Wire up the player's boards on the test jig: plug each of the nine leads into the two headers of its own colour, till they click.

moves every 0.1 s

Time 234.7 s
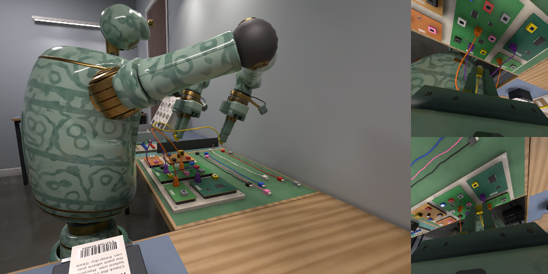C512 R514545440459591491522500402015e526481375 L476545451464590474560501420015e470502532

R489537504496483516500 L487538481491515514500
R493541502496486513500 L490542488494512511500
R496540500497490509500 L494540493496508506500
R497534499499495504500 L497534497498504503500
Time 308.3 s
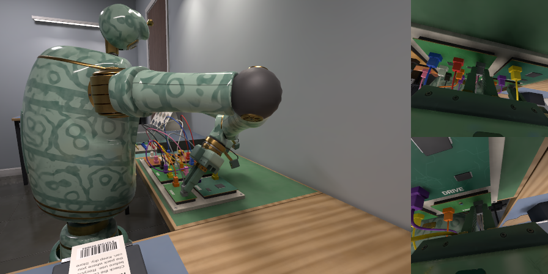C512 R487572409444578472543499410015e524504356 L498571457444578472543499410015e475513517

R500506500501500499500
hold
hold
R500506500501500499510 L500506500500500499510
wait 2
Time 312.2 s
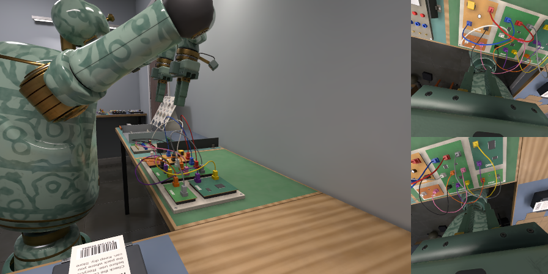C512 R478514432481598491544500410025e494467366 L451514486481598491544500410025e413471542

B448500501
B457500501
B470500501
B485500501
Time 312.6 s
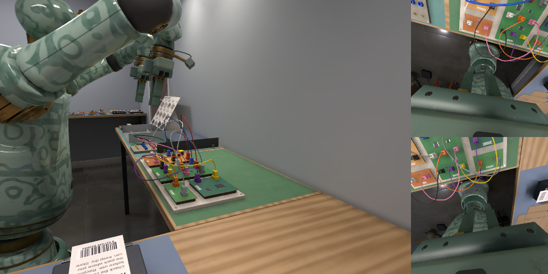C512 R463514425481598491544500410025e477467359 L437514479482598491544500410025e396471534

hold
hold
hold
hold
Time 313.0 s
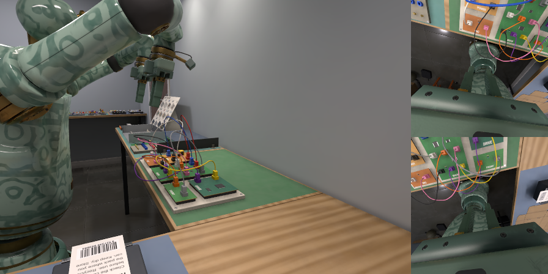C512 R463515425481598491544500410025e476467358 L437515479481598491544500410025e395471533

hold
hold
hold
hold
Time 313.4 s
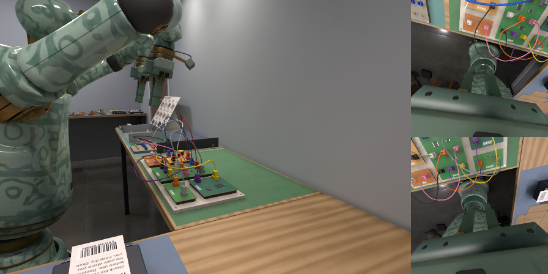C512 R463515425481598491544500410025e476467358 L436515479481598491544500410025e395471533

hold
hold
hold
hold
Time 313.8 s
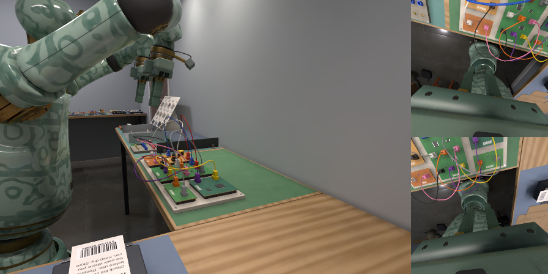C512 R463515425481598491544500410025e476467358 L436515479481598491544500410025e395471533

hold
hold
hold
hold
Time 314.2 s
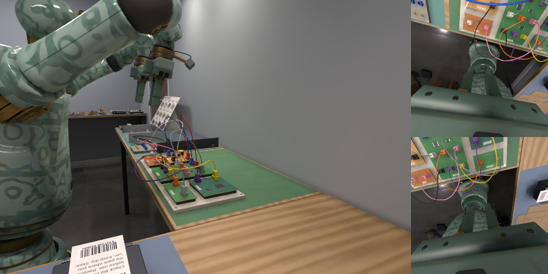C512 R463515425481598491544500410025e476467358 L436515479481598491544500410025e395471533

done
